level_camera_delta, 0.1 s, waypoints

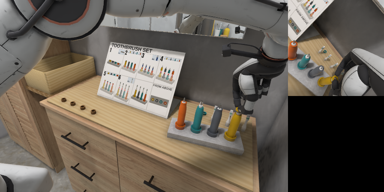R 322 298 442, 5 99 -16, 24 14 96, 4, tips 24 47 154, 25 83 157, 9 63 96, -14 58 86, -31 57 78. Camera 455, 1 49 87, 100 -2 0

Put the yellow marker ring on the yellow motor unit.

R500504500502499500496t500502499i500498499m500500500r500500500l501499501
